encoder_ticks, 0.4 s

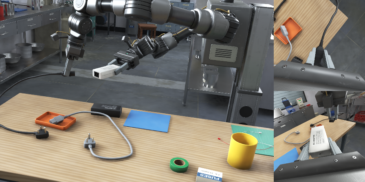R joints 54 -13 -72 84 -16 -44 -122, 515 317 145, 49 79 -36, 85 -53 -1, 55. L joints 106 34 -114 64 -73 6 -35, 683 411 145, 24 11 -96, 42 -91 0, 25. Torso joints 727. Camera 197 1571 555, 15 -92 -36, -98 -18 7
2667,1904,1231,3001,1862,1546,665,55,3251,2435,748,2779,1218,2114,1654,25,727

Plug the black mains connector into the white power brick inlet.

2689,1862,1119,2964,2115,1386,635,45,3286,2415,701,2853,1211,2116,1849,0,729
